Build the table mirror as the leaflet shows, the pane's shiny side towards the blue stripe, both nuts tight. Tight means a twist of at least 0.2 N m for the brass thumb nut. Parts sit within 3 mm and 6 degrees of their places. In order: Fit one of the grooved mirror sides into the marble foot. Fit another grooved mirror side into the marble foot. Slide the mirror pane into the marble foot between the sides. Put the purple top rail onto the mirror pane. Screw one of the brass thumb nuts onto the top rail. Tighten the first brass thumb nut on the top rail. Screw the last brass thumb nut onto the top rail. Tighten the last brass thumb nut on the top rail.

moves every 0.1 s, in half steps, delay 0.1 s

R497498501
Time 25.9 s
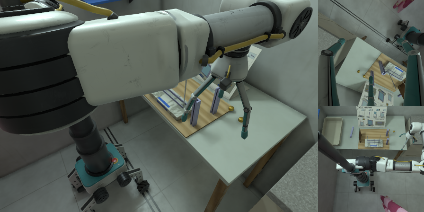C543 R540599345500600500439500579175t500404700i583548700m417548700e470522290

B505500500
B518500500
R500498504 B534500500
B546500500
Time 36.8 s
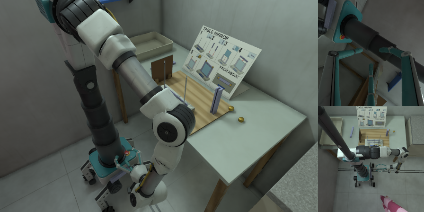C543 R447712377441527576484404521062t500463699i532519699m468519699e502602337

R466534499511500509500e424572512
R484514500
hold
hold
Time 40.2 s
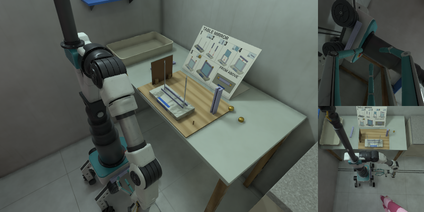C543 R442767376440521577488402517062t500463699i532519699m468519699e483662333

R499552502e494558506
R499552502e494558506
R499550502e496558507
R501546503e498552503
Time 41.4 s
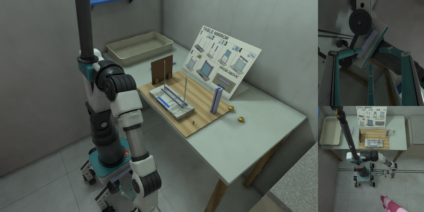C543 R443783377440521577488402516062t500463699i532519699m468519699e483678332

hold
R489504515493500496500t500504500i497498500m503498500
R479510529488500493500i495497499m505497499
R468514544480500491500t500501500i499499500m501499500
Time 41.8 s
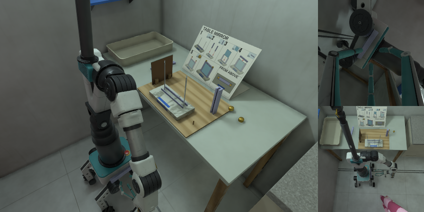C543 R441784379440524577486403519055t500466699i529517699m470517699e484676331

R463518552476500489500t500502500i497499500m502499500
R461520551476502489500t500508499i492495499m508495499
R465520549483502490500t500502500i498499500m502499500
R467518541488500493500t500498501i503501501m498501501
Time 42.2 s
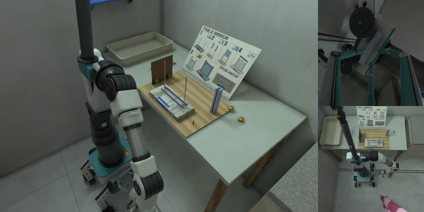C543 R435789387442537573481407531043t500471699i524514698m476514698e485672327

R471518539
R471516534t500498500
R474516533i501501500
R480510523
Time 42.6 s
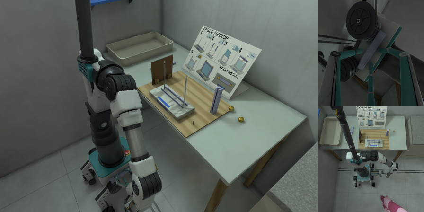C543 R430793394443539572479408534053t500467699i529516700m472516700e483674329

R488506514
hold
R496500502
hold
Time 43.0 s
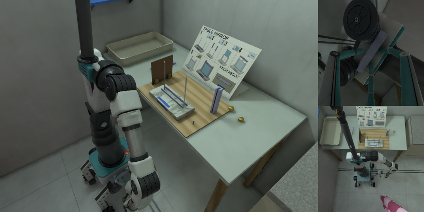C543 R429793395443540572479408534054t500467699i529517700m472516700e482675329

Rt500505500i495497500m505497500
Rt500511500i490494500m510494500
Rt500512500i489494500m510494500
Rt500503499i495497499m505497499
Rt500507498i491495497m509495497
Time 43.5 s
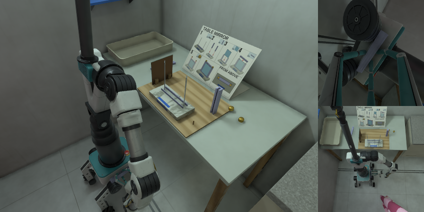C543 R429793395443540572479408534032t500476699i519511699m481511699e482675329

Rt500513496i486491495m515491495
Rt500514496i486491495m514491495
Rt500516495i490490496m510490496
Rt500517495i494490497m505490497
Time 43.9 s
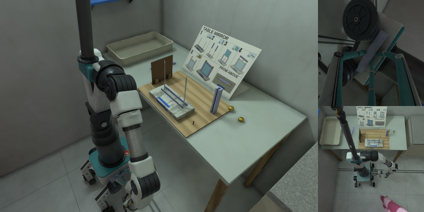C543 R429794395443539572479408534021t500478699i511510697m490509697e482675329

Rt500515496i496489497m504489497
hold
Ri497488498m504489498
R499488497
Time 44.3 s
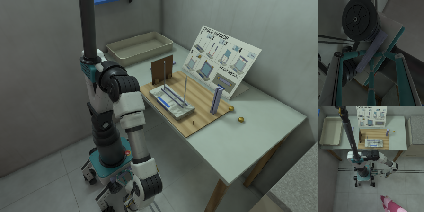C543 R429793396443540572479408534021t500476699i510508697m489508697e482675329

R506480494i499489498m503490498
R515470481i500489498m502490498
R525460468t500516495i502490499m500491498
R534452453i504491500m500493499
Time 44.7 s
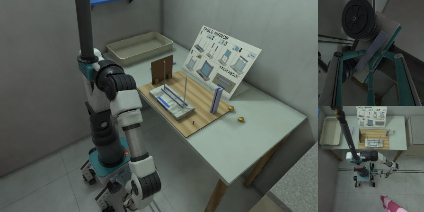C543 R431789393443540572479408534021t500475700i509508696m488506698e484671327

R544444440
R549442436t500517495i501489498m500491498
R549442436m500489498
R540452447t500517495
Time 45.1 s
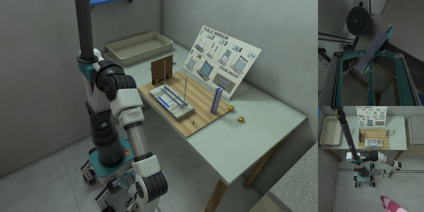C543 R439780382443540572479408534021t500476699i511508697m489507697e490661321

R526466462
R515480481t500518495
hold
hold
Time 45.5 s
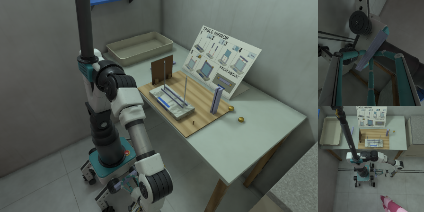C543 R443776377443540572479408534021t500476699i511508697m489507697e493656320

hold
R498498499
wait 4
R500498500
hold
hold
hold
R500492500e499496502
R502482501e494486499
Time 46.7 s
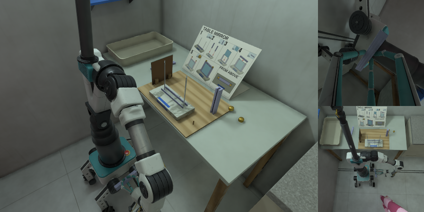C543 R443776377443540572479408534021t500476699i511508697m489507697e493656320

R501470503e489474496
R501458503e484464491
R499448502e485454489
R500440500501500498500e488446489
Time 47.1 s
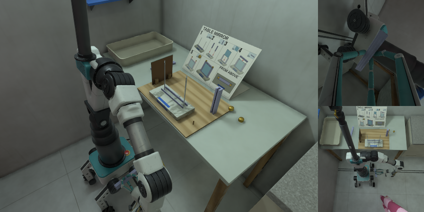C543 R444771378443540572479408534021t500476699i511508697m489507697e491650318

R500434500e489440487
R499438502e488444489
R497442501e487450490
R497446501e488454493
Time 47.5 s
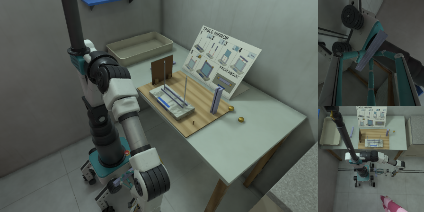C543 R444760378443540572478408533021t500476699i511508697m489507697e489639316

R500448500e489456496
R498444499e490450494
R497444501e490452494
R497446501e490454494
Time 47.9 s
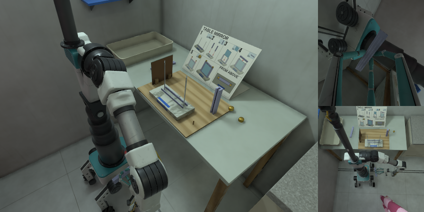C543 R444750377443540572478408533021t500476699i511508697m489507697e488630315

R499450502e490456497
R498448499e490454497
R498444499e491450495
R497444501e491452495
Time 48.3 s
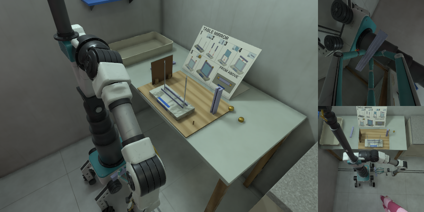C543 R444742377443540572478408533021t500476699i511508697m489507697e486622314

R497448501e490454497
R499446502e492454498
R497446501499500502500e492452498
R497448501e492454498
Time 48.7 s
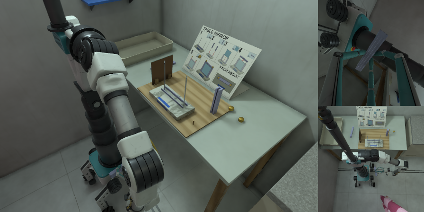C543 R443732377443540572478408533021t500476699i511508697m489507697e485613313

R497448501e492454498
R498448499e494454499
R498446499e494452499
R500446500e494452499
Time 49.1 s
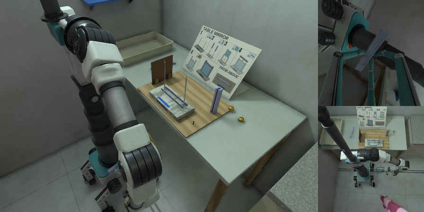C543 R443724377443540572479408534021t500476699i511508697m489507697e484604312

R499446502e492452498
R499448502e494454499
R499448502e494454499
R497452501e493458500
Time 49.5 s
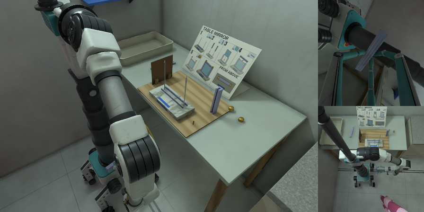C543 R443714377443540572479408534021t500476699i511508697m489507697e483595312

R497458501e489464503
R497470501e486474504
R499480502e489486503
hold
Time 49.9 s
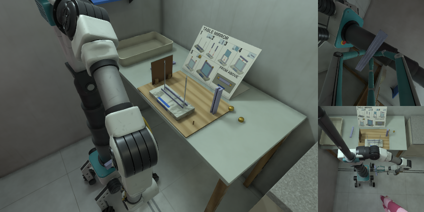C543 R443709377443540572479408534021t500476699i511508697m489507697e481590312

hold
hold
R512480500495506504500
R525462496492514509500
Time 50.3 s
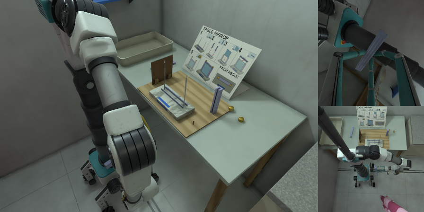C543 R444707377443540572481408535021t500476699i511508697m489507697e481589312

R547434490486522517500
R563414488483530522500
R575398486482536527500
R577392487483538529500
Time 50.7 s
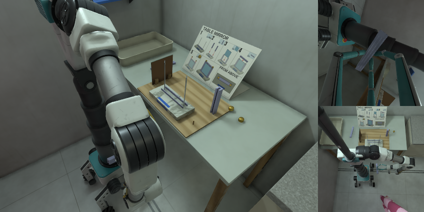C543 R454695375450541577497411545021t500476699i511508697m489507697e488575308

R580390486484538532500
R580390486484538535500
R583390488486540536500
R584392491489540535500
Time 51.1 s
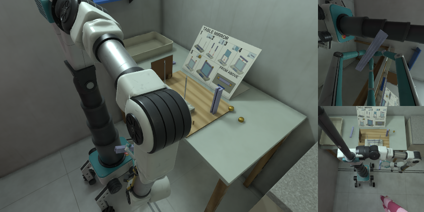C543 R468677373460540583525418551021t500476699i511508697m489507697e500556310

R586394494491540536500
R589398498493540540500
R593402503494540543500
R595406507497540545500
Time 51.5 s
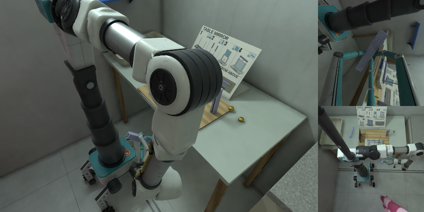C543 R487657372473537589558432545021t500476699i511508697m489507697e510540317

R599410513500540544500
R600414518502540545500
R604418520504540546500
R603422525507538548500
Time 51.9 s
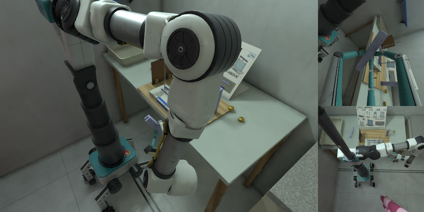C543 R503644375484532594580449531021t500476699i511508697m489507697e515530323

R602434531510534547500
R599448536509532544500
R591470543509528540500
R581488547510524536500
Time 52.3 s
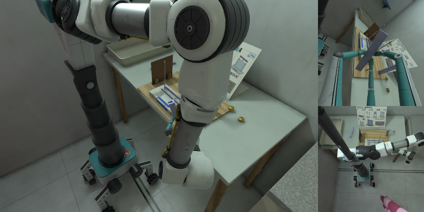C543 R522634381495524597595472512021t500476699i511508697m489507697e517525327

R570508552510520531500
R564518553507516527500
R559524555507514525500
R555524553507512520500
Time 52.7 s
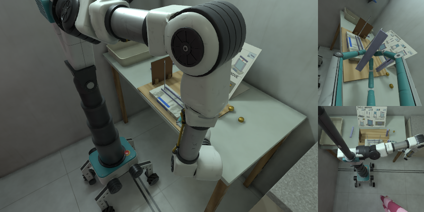C543 R534637390501519598599490501021t500476699i511508697m489507697e515532323

R542520540505510515500
R525512524504508509500
R511504513
R501498505499502502500
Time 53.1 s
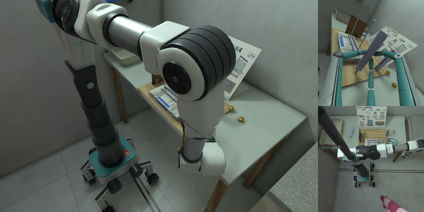C543 R541640395504516599600497496021t500476699i511508697m489507697e512538319

R498498503
hold
hold
R497496501
hold
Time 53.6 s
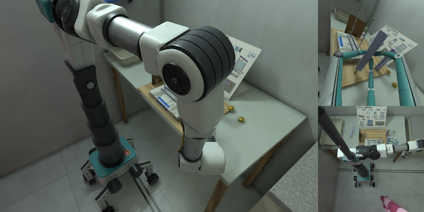C543 R541640396504517599600497496021t500476699i511508697m489507697e512538319

hold
hold
hold
R495494501
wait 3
R496500500
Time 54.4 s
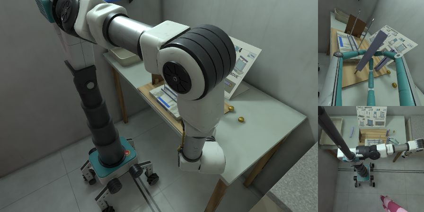C543 R541639396504517599600497496021t500476699i511508697m489507697e513538320

R495506501
R495510501
R495510501
R496512500
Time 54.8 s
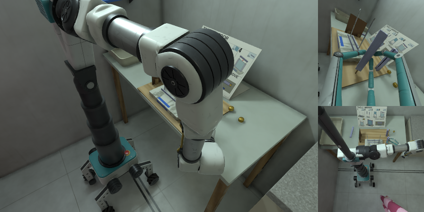C543 R540641396504516599600497496021t500476699i511508697m489507697e512540318

R497516501
R497522501
R497526501
R497528501
